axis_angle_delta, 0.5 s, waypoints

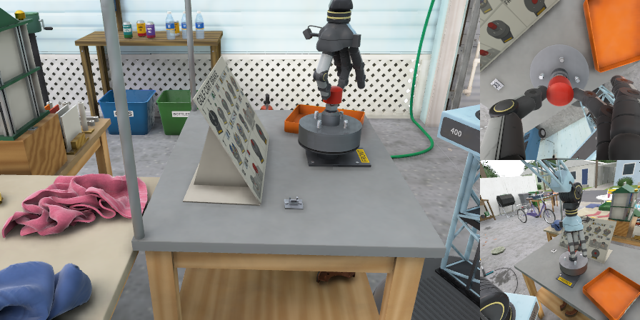R 456 -243 211, -2 -1 -100, -92 -39 2, 42, tips 0 -34 175, 30 101 174, 0 31 177, -30 98 175. Base. Camera 1135 708 555, -35 -83 -44, -92 39 -1

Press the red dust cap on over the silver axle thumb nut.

position: 0.1 0.0 -2.7; rotation: 0.30 0.95 -0.08 0.2; gripper: 2.7; thumb: 0.0 3.5 -1.4; index: 0.0 0.0 0.0; middle: 0.0 -5.2 -2.7; ring: 0.0 0.0 0.0
base: 0.0 0.0 0.0
